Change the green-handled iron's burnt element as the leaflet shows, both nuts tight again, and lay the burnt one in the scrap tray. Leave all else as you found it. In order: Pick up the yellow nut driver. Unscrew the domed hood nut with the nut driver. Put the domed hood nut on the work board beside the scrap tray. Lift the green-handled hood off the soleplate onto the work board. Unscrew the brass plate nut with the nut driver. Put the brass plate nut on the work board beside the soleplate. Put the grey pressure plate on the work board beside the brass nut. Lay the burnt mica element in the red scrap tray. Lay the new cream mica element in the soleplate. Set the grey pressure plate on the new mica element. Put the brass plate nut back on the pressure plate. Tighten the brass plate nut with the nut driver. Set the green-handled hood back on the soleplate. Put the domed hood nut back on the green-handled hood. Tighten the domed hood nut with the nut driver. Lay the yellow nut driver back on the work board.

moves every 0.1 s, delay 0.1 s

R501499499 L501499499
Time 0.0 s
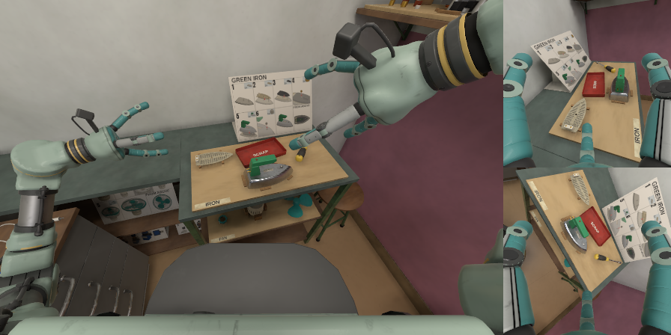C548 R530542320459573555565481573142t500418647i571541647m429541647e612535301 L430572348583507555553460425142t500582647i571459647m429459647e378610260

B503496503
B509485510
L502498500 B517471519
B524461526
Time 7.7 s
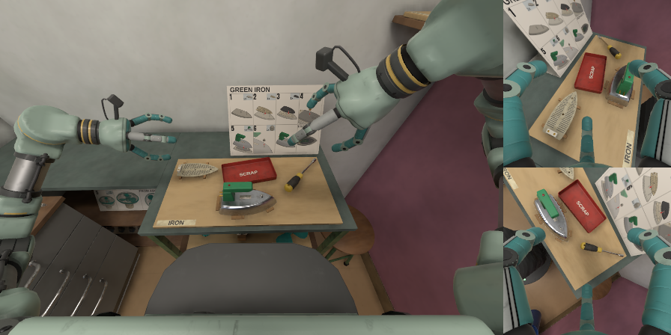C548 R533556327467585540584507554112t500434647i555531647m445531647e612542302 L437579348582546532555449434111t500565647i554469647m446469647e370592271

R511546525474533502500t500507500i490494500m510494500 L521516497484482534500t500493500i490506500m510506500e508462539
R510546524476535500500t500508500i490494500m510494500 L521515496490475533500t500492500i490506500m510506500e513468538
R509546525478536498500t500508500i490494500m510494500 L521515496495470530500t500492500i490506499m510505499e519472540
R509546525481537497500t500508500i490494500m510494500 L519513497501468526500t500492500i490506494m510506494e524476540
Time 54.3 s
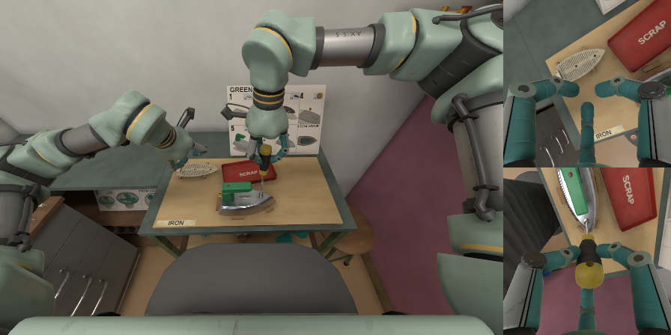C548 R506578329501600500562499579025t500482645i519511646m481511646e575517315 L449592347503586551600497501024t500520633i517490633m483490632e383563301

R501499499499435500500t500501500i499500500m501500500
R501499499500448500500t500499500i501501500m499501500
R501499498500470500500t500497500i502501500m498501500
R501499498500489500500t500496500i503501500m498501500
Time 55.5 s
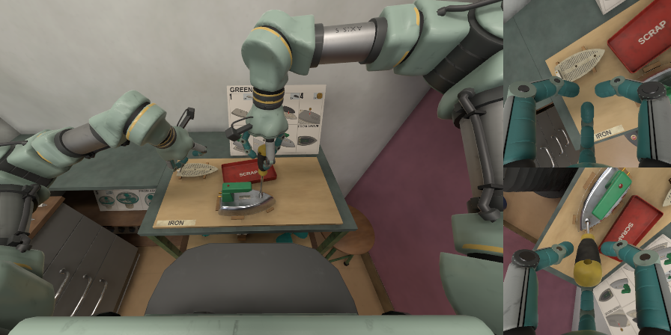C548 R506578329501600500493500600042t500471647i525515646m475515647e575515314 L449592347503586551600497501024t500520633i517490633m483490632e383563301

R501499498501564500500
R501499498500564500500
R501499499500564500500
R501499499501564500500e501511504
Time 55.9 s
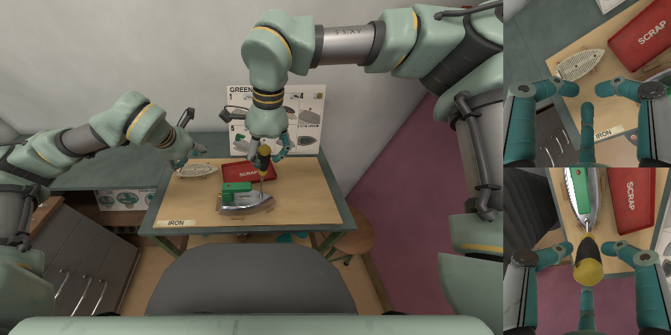C548 R506578329501600500567500574042t500471647i525515646m474515647e575516315 L449592347503586551600497501024t500520633i517490633m483490632e383563301

R501499499501565500500
R501499498501565500500
R501498499501564500500
R501499499501564500500
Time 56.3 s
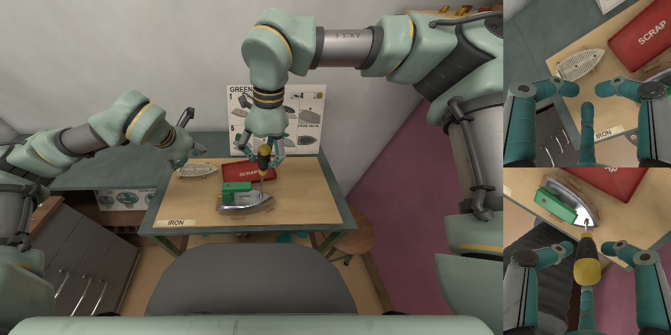C548 R506577329501600500600499500042t500471647i525515646m474515647e575519316 L449592347503586551600497501024t500520633i517490633m483490632e383562301

R501499498500564500500
R501499498500565500500
R501499499501564500500
R501499499501564500500
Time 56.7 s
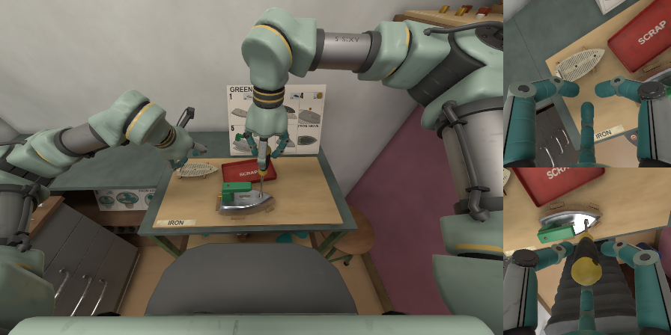C548 R506577329501600500568499427042t500471647i525515646m474515647e575522317 L449592347503586551600497501024t500520633i517490633m483490632e383562302

R501499499501564500500e499514505
R501499498500565500500
R501499498500565500500
R500499498500564500500
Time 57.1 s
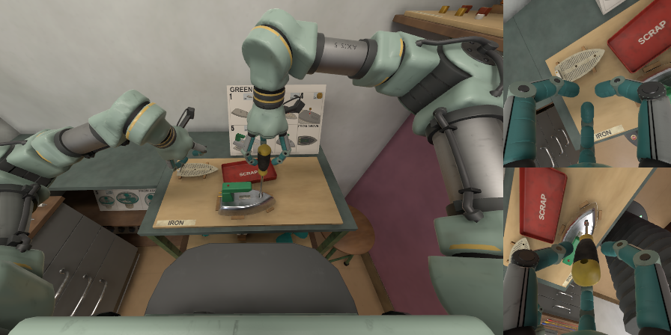C548 R506577329501600500493500400042t500471647i525515646m474515647e575526318 L449592347503586551600497501024t500520633i517490633m483490632e383563302

R500499499501564500500
R501499499501564500500
R501499499500564500500t500504500i497498500m504498500
R501499498500564500500t500505500i496497500m505497500
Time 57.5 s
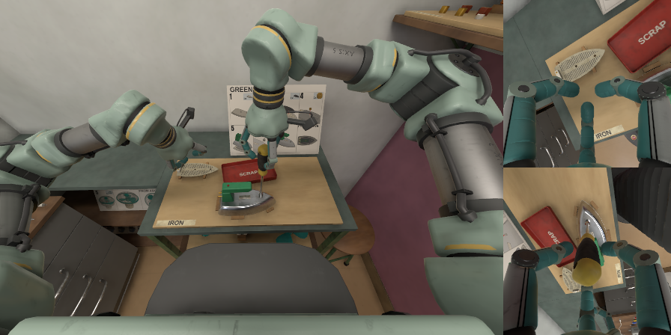C548 R506577329500600500422501437042t500471647i525515646m474514647e575531320 L449592347503586551600497501024t500520633i517490633m483490632e383563301

R501499499500557500500t500505500e497515504
R501499499500519500500t500505500i496497500m505497500
R501499499500475500500t500505500i496498500m505498500
R501498498500445500500i496498500
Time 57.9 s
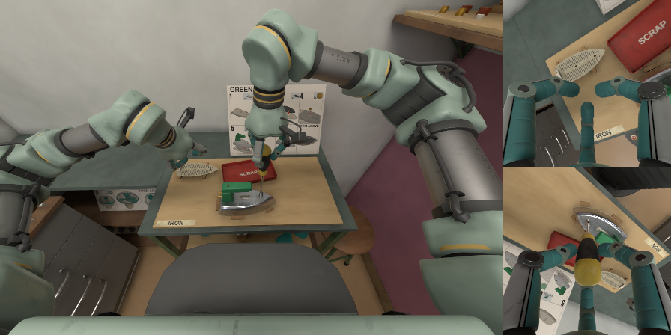C548 R506578329500600500402500482030t500477647i521512647m480511647e574535321 L449592347503586551600497501024t500520633i517490633m483490632e383563301

R501498498500436500500t500510495i487492493m514492493
R501499498500435500500t500520489i475485484m525485483
R501499499500436500500t500520489i474484483m526485482
R501498499500436500500t500518491i477486486m523488486
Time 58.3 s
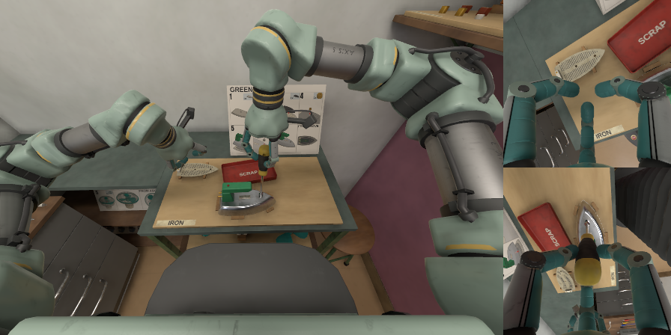C548 R506578329501600500444500417025t500480646i518511646m482509646e574530320 L449592347503586551600497501024t500520633i517490633m483490632e383563301

R501498499500435500500t500519490i476485484m524487484e501491497
R501498499499435500500t500520490i475484484m525487484
R501498498499435500500
R501498499499435500500i475484483
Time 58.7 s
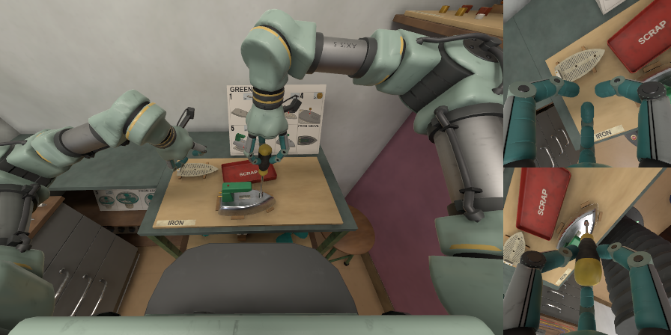C548 R506578329501600500523500403025t500480646i518511646m483510646e575525318 L449592347503586551600497501024t500520633i517490633m483490632e383562301

R501498498500435501500m525486484
R501498499500435501500
R501498498500435501500
R501498498499435500500
